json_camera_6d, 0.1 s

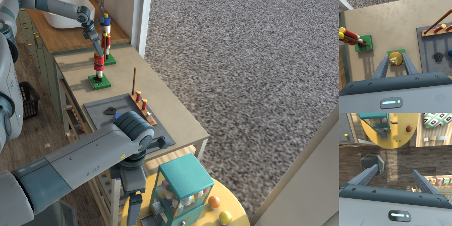R -118 227 750, -16 73 67, 33 68 -66, 128. L -426 -372 1693, 14 60 79, 51 64 -57, 48. Base. Camera 1168, 16 -73 -67
{"right": {"position": [-0.118, 0.227, 0.750], "rotation": [0.931, -0.111, 0.347, 0.326, 0.680, -0.657], "gripper": 0.128}, "left": {"position": [-0.426, -0.372, 1.693], "rotation": [0.849, -0.485, 0.212, 0.509, 0.641, -0.574], "gripper": 0.048}, "base": [0.000, 0.000, 0.000]}

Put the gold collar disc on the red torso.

{"right": {"position": [-0.118, 0.227, 0.750], "rotation": [0.932, -0.111, 0.346, 0.325, 0.680, -0.657], "gripper": 0.128}, "left": {"position": [-0.426, -0.373, 1.693], "rotation": [0.849, -0.484, 0.213, 0.510, 0.641, -0.574], "gripper": 0.070}, "base": [0.000, 0.000, 0.000]}
